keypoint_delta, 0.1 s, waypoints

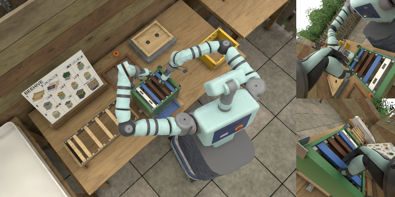R 93 1555 667, -3 100 -1, -75 -3 -66, 17, tips 12 23 104, 18 53 106, 4 53 106. L -30 1359 603, 0 100 1, -90 0 -44, 26, tips 12 -20 105, 18 -59 105, 3 -59 105. Base. Camera 1740, -1 94 34, 100 1 0

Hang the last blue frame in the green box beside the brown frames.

R500500501491499490513500509t500502499i500499499m500499499 L500500501505499501497499497t500500500i501500500m500499500 B500500500
